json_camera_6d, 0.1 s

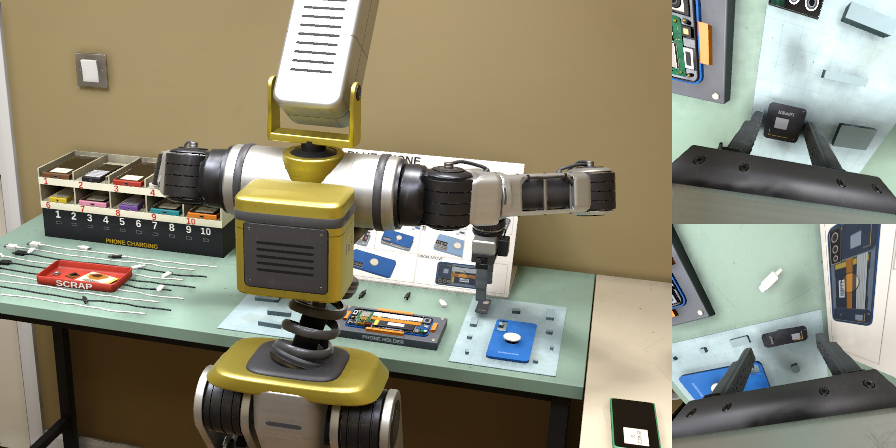R 311 131 2037, -1 94 34, 28 -32 90, 85. L -46 156 2063, -1 94 34, -96 -10 25, 59. Base. Camera 871, 1 -94 -34
{"right": {"position": [0.311, 0.131, 2.037], "rotation": [-0.960, -0.104, 0.261, 0.281, -0.320, 0.905], "gripper": 0.085}, "left": {"position": [-0.046, 0.156, 2.063], "rotation": [-0.273, 0.323, -0.906, -0.962, -0.103, 0.253], "gripper": 0.059}, "base": [0.000, 0.000, 0.000]}

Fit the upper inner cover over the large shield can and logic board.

{"right": {"position": [0.311, 0.131, 2.038], "rotation": [-0.960, -0.104, 0.261, 0.281, -0.320, 0.905], "gripper": 0.085}, "left": {"position": [-0.046, 0.156, 2.063], "rotation": [-0.273, 0.323, -0.906, -0.962, -0.103, 0.253], "gripper": 0.046}, "base": [0.000, 0.000, 0.000]}
